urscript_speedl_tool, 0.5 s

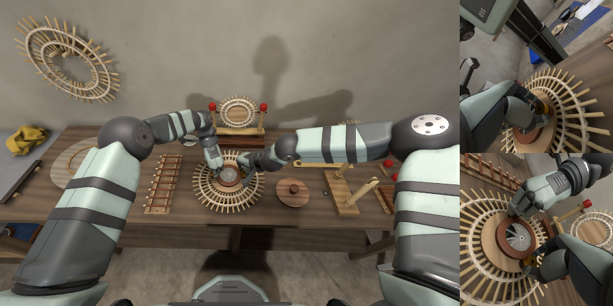R 51 569 374, 1 100 -1, -54 1 84, 9, tips 13 23 104, 13 54 105, 6 37 57, -8 34 52. L -61 574 373, 0 100 -1, -43 1 90, 11, tips 11 -21 105, 14 -52 104, 6 -37 56, -8 -34 50. Base. Head 0 50. Camera 648, 0 77 63, 100 0 0

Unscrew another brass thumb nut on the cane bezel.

speedl(in_tool([0.003, 0.002, 0.000, -0.01, -0.01, -2.07]), a=5) # right
rq_move(255) # right
set_thumb([0.000, 0.000, 0.000]) # right
set_index([0.000, 0.000, 0.000]) # right
set_middle([0.000, 0.000, -0.007]) # right
set_ring([0.000, 0.002, -0.005]) # right
speedl(in_tool([-0.001, 0.004, -0.002, 0.00, 0.00, -2.07]), a=5) # left
rq_move(255) # left
set_thumb([0.000, 0.000, 0.000]) # left
set_index([0.000, 0.000, 0.000]) # left
set_middle([0.000, 0.000, -0.002]) # left
set_ring([0.000, -0.003, -0.004]) # left
set_base([0.000, 0.000, 0.000])
set_head([0.00, 0.00])
